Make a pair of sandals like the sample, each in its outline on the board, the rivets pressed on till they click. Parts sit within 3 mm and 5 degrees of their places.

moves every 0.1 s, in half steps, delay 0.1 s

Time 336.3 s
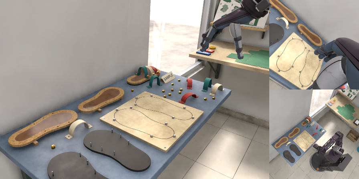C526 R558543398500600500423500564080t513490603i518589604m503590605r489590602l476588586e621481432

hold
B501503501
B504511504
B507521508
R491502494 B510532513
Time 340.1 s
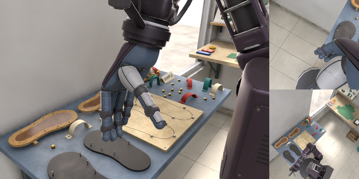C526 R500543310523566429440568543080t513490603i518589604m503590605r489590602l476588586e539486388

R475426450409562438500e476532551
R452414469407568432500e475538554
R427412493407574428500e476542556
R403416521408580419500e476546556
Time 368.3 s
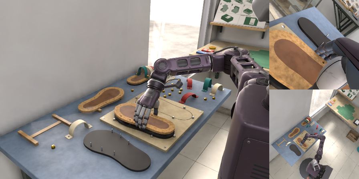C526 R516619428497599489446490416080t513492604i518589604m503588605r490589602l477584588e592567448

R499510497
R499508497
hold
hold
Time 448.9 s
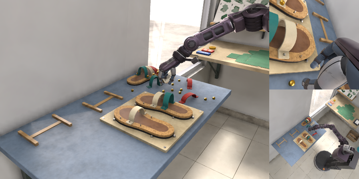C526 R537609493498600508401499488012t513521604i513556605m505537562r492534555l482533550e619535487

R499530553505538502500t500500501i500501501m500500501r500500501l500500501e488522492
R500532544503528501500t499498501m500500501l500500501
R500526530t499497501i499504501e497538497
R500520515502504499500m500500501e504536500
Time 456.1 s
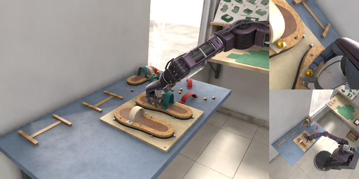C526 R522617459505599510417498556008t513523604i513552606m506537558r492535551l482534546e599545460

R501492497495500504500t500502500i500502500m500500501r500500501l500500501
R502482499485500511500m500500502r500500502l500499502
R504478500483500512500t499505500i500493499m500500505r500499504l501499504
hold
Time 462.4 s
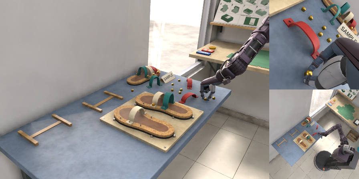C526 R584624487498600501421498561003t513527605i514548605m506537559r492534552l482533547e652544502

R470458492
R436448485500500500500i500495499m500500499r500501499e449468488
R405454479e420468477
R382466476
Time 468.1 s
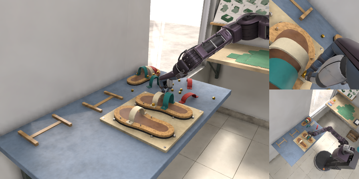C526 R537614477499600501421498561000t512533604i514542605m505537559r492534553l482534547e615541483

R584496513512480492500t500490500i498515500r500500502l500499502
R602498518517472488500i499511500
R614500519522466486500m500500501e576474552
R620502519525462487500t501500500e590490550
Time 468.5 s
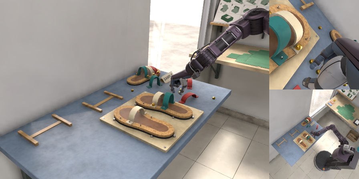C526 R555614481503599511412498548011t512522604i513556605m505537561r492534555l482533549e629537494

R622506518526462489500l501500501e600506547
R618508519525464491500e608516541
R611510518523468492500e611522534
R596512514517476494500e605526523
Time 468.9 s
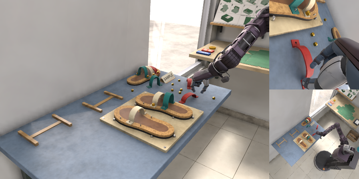C526 R580615486505595530403497523011t513522604i513556606m505537562r492534555l482533550e651539502

R576512512512484497500
R550512508
R530514504
R513510501502500499500
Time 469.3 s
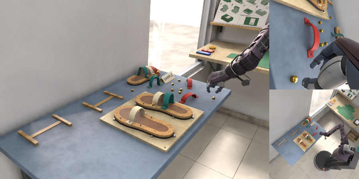C526 R594617488503593537401498513011t513522604i513556606m505537562r492534555l483533550e663542504

hold
hold
hold
R499510498
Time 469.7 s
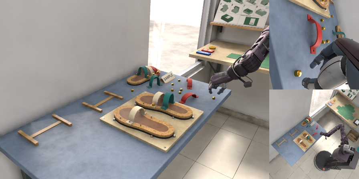C526 R595618488503593538401498513011t513522604i513556606m505537562r492534555l483533550e663543504

R497520499
R497524499499500498500
R499524498t500505500i500494500
R499520498
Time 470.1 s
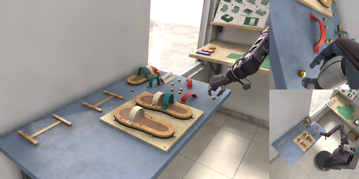C526 R595622489504593537401499513011t513522604i513556606m505537562r492534555l483533550e662545504

R499514498t500505500i501493500
Rt500504500i501493500
Rt500505500i501494500
Rt500502499i501496498
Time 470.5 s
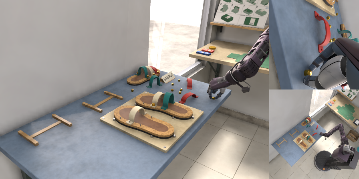C526 R594624489504593537401499513003t513527605i513550607m505537562r492534555l483533550e661546503

Rt500505498i501493497m500500499r500500499l500500499
Rm500500497r500500498l500500498
R502504499t500506499i501491498
Rt501505499m500500497r500500498l500500498
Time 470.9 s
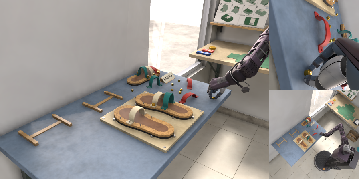C526 R594624489503593537401499513002t512528604i513549606m505537560r492534554l482533549e661546503

R498496496
R492482492
R473460484500502500500t501506499i501493498r500500498l500501499
R452442471500506500500e452474495
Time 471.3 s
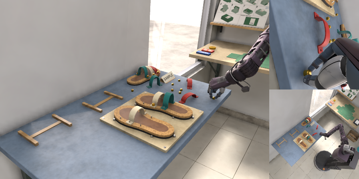C526 R593622488504593537401499513002t513527605i513548606m505537558r492534552l482533547e660544503

R432432460500512500500e425466490
R415430452500516500500e405470479
R406434446500520500500e391470468
R402440443500520500500
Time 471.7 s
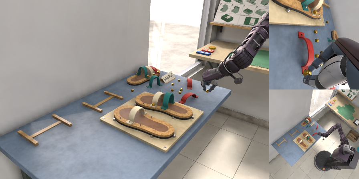C526 R581610481506593536402499520002t513527605i513548606m505537558r492534551l482534547e647540501

R400446442500520500500
R397452441500520500500e377416415
R393462438500520500500e376402393
R390472440503520501500
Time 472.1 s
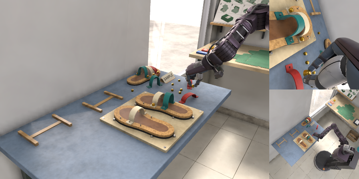C526 R557598468513593535407499536002t513527605i513548606m505537558r492534551l482534547e616525483

R395500437501520502500
R405530444501520502500
R425556455500514500500
R452570471500508500500
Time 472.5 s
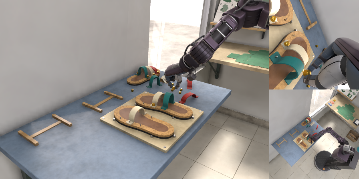C526 R536600456518593533413499549002t513527605i513548606m505537558r492534551l482534546e600533463

R477568484501504502500
R493556494
R499538498
hold
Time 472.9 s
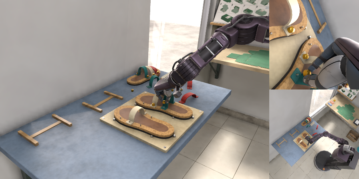C526 R531612453519593532415499552002t513527605i513548606m505537558r492534551l482534546e597543457

hold
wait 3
R502500499
hold
R504500498
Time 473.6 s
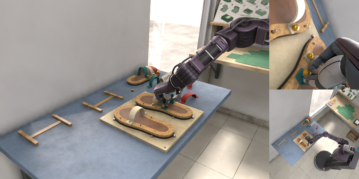C526 R531614454518593532414499552002t513527605i513548606m505537558r492534551l482534546e597543457

hold
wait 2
R500498500
R502500504502500499500
R504502505
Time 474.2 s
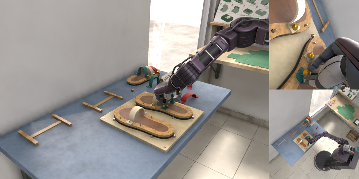C526 R531614454518593532414499552002t513527605i513548606m505537558r492534551l482534546e597543457

R503506501
R502510499
R502512499
R502508499
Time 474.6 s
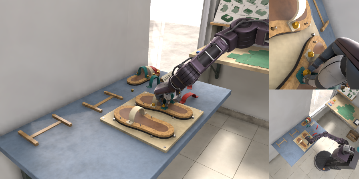C526 R531615454518593533414499552002t513527605i513548606m505537558r492534551l482534546e598544457

R502504499
hold
hold
Rt500503499i501497499
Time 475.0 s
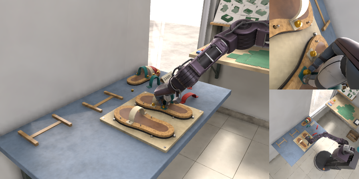C526 R532616455518593533414499552002t513527605i513547606m505537558r492534551l482534546e598545457

Rt501500500i500499500
Rt500498500i500502500
Rt500496500i499504500
Rt500495500i499507499m500500501r500500501l500500501
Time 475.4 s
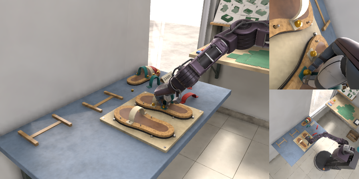C526 R532616455519593533414499552005t513525605i513549606m505537558r492534551l482534546e598545457

R501498497t499498499i499505499m500499503r500500502
Rt500502499l500499502
Ri500501500m500500503r500500502l500499502
R501494497495490502500t500502500i500499500l500499502e505488515
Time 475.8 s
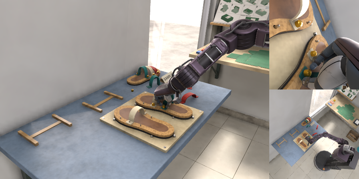C526 R532616454519593533414499552008t513524604i513554605m505536561r492534553l482533548e598545457

R503488497487474506500i500499500m500500501r500500502
R505486496480462509500e535490570
R505486496478458510500
R504490498482466508500t500505500i501495500r500500501
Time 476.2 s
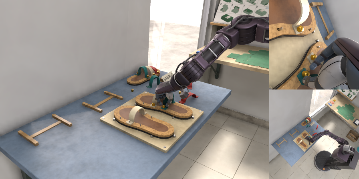C526 R532614454507597525405499531007t513525604i513553605m505536562r492534555l482532550e603542468

R501494497491482504500
R500498496i500495500
Rt499504500i500495500
R501498497500500500500t499504500i500495500
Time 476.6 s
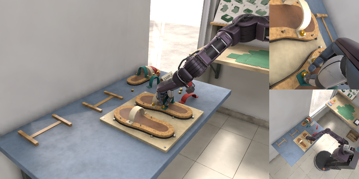C526 R531613453503598521403498523000t513530604i513547606m505536562r492534555l482532550e605542472

Rt500504500i501494499
R502502499t500505500
R500508500t501504499i501496499
R500514500t502515494i503485494m500500498r499500498l501501499
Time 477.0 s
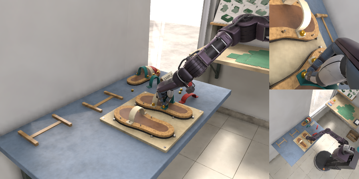C526 R532614454503598521403498523000t512534605i514544605m505536562r492534555l482532550e605542472

R503518501m500500497l501500498
R503524503t501510496i502490496r500500497l501500498
R502532505t501507497i501492497m500500498l500500498
R502534505t502507498l500501499
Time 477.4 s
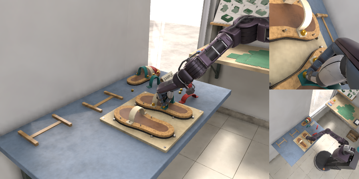C526 R531615454502598521403497523000t511534604i514542605m505537559r492534552l482533547e605544471

hold
hold
R501510502
R502490499i501493497m500500501
R499472498t502503499i501497499r500500501l500500501
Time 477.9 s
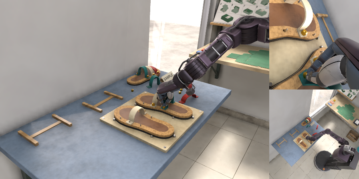C526 R532615453503598521403498523000t511534604i514543605m505537558r492534552l482534547e606543472

R502454499t501494500i499507500m500500503r500500502e503464507
R507438506t501489500i499513500m500500503l500500501
R512434523500504500500t501489500i499513500r500500502l500500501
R523450562498514501500i499509500l500500501
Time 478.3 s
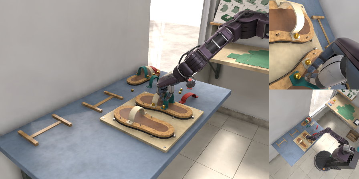C526 R532605455503598521403498523004t513527604i513550605m505537562r492534554l482534548e608535475

R534470596494524501500l500500501
R543486616492534501500r500500501l500500501e556490556
R546498622491542504500e552496549
R547506619492546506500l500499501e550506543
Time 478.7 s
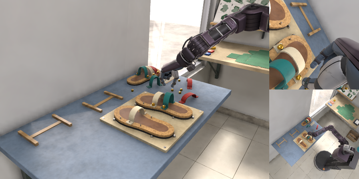C526 R539600475506599515409499541011t513522604i513556605m505537562r492534555l482533549e618533486

R547512619494546505500e548512538
R547518619494546505500e544516531
R545522620494546507500e542516525
R545526620494546507500e530522519
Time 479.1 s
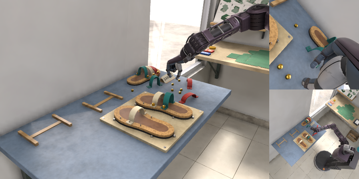C526 R549603500505600508428499569012t513522604i513556605m505537562r492534556l482533550e628536493

R544528618494544507500e526524515
R544532614495542509500e520530511
R544536609497540508500e513532505
R536534591498528505500
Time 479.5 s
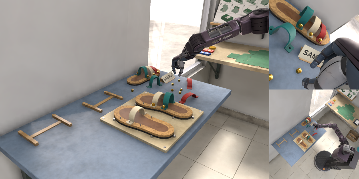C526 R558609525501600502453499588012t513522604i513556605m505537562r492534556l482533550e632542495

R527534571501516502500
R518530545
R511526524
R506514508501500502500
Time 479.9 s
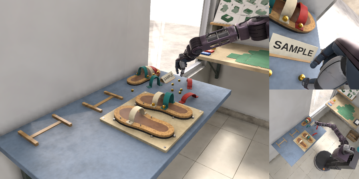C526 R563616538500600501462499593012t513522604i513556605m505537562r492534556l482533550e631546494

hold
R501498497
hold
hold
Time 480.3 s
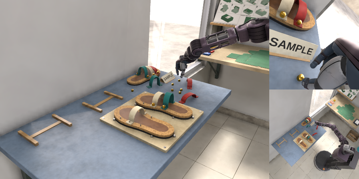C526 R563618540499600501462499593012t513522604i513556605m505537562r492534556l482533550e631548494

hold
hold
R500498496
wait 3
R500508496
R502518495
R503526497
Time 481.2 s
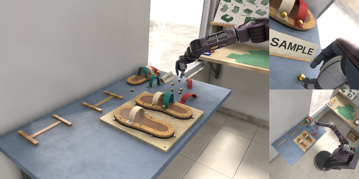C526 R563619539500600501462499593012t513522604i513556605m505537562r492534556l482533550e631549493

R501524497t500505500i500496500
R501520497
R501514497i500496500
Rt499504500i500496500
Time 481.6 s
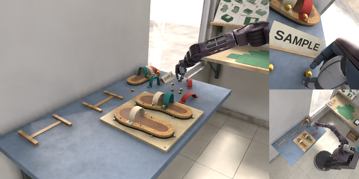C526 R563624539500600501462499593007t513525604i513554605m505537562r492534556l482533550e630552492

R501502497t500504500i501496500
Rt500504500i501495500
R502502499502500499500t500505500i500495500
Rt500504499i500497499r500500499
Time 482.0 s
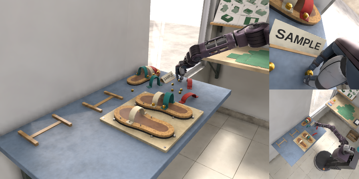C526 R563624539499600501462499593003t512527605i514550606m505537562r492534556l482533550e629552492

Rt500505498i500497498m500500498r500500498l501501498
Rt500508498i501494498m500500497r500500497
R499500492l501500498
R494496476m500500497r500500498l500500498
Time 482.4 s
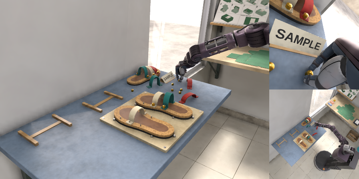C526 R563624539500600502462498593002t512528605i513549605m505537560r492534553l482533548e630552492

R488492453500494500500
R480484426500488500500e504474509
R475478404500482500500e503468507
R471478390500476500500e500476504
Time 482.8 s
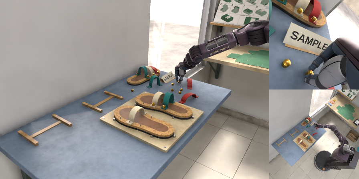C526 R560622528500600502457498590001t512529605i513549606m505537558r492534552l482533547e630548493

R467478383500470500500e491480500
R467480381500468500500e487482495
R466478379500468500500e483484490
R466480379498468501500e474488485
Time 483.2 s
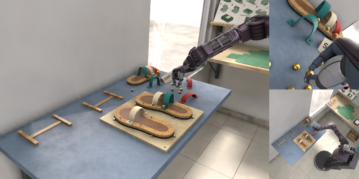C526 R554619507499600502442498581001t512529605i513549606m505537558r492534552l482533547e629545493

R466480384498470501500t502507498r499501499
R469482387499472498500
R471484397499476498500
R474488413500484500500e466494473
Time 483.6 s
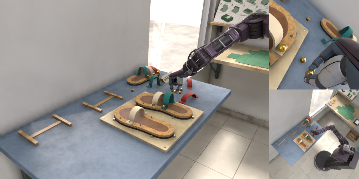C526 R546614481499600502424498565001t513529605i513549606m505537558r491535551l482533547e621543488

R481492434
R489494457500498500500
R495498474
R499498487
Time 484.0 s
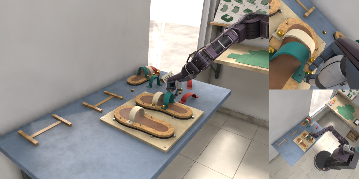C526 R543613469499600502421498561001t513529605i513549606m505537558r491535551l482533547e617542484

hold
hold
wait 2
R498500496499498503500
R498504496
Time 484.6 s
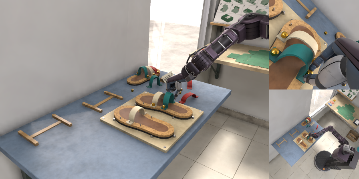C526 R542613468499600501421498561001t513529605i513549606m505537558r491535551l482533547e616542484

R500506496
R501508497
R501508497
R501508497
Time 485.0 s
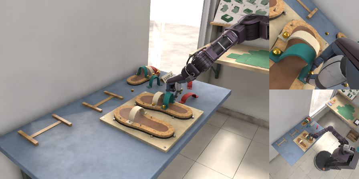C526 R542615468498600501420498560001t513529605i513549606m505537558r491535551l482533547e616544484

R501508497
R501506497
hold
hold
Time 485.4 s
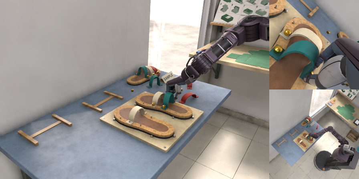C526 R542616468498600501420498560001t513529605i513549606m505537558r491535551l482533547e616545484

hold
hold
R502502499
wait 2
Rt500506498i501493498
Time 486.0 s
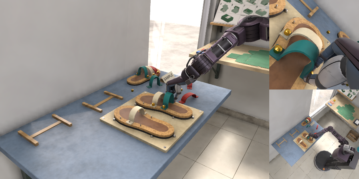C526 R542616468498600501420498560001t513529605i513549606m505537558r491535551l482533547e616545484

hold
hold
Rt500503499i501497499
Rt500501500i500501500
Rt500498500i499503500
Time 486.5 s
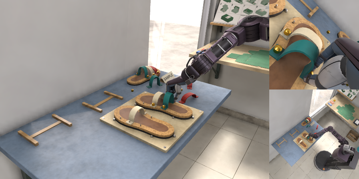C526 R542616468498600501420498560002t513528605i514549606m505537558r491535551l482533547e616545484

Rt500496500i499504500
hold
Rt500498500m500500501r500500501l500500501
Rm500500502r500500502
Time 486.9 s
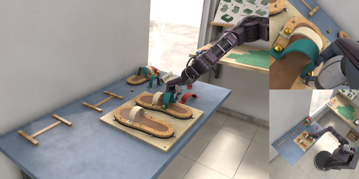C526 R542617468498600501420498560008t513525605i513553606m505537558r491535552l482533547e616545484

Rt500501500m500499503r500499503l500499502
R499492498l501499502
R500482500m500500502r500500502l500500501
R500480500t500506500i501494500m500501502r500500502l500500501
hold
